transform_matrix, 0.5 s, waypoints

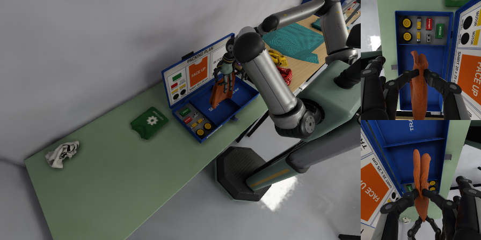R 509 -21 325, -3 34 -94, -100 4 4, 3, tips 0 -12 145, 23 78 145, 0 8 146, -23 78 146. L 514 134 327, -2 17 -98, 100 -5 -3, 3, tips 0 12 144, 23 -78 145, 0 -9 145, -23 -83 143. Base. Camera 129 796 1053, 38 -36 -85, -65 -76 3
right matrix: -0.047 -0.999 -0.026 0.509 -0.941 0.036 0.336 -0.021 -0.335 0.040 -0.941 0.325; gripper: 0.003; thumb: 0.000 -0.012 0.145; index: 0.023 0.078 0.145; middle: 0.000 0.008 0.146; ring: -0.023 0.078 0.146
left matrix: 0.051 0.999 -0.019 0.514 0.984 -0.047 0.172 0.134 0.171 -0.027 -0.985 0.327; gripper: 0.003; thumb: 0.000 0.012 0.144; index: 0.023 -0.078 0.145; middle: 0.000 -0.009 0.145; ring: -0.023 -0.083 0.143
base: 0.000 0.000 0.000

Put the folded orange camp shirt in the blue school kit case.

right matrix: 0.052 -0.981 0.188 0.643 -0.940 0.015 0.340 -0.011 -0.336 -0.195 -0.922 0.279; gripper: 0.000; thumb: 0.000 -0.005 0.142; middle: 0.000 -0.004 0.141
left matrix: -0.009 0.979 0.206 0.645 0.985 -0.027 0.173 0.144 0.175 0.204 -0.963 0.282; gripper: 0.000; thumb: 0.000 0.005 0.141; middle: 0.000 0.001 0.141; ring: -0.023 -0.082 0.144
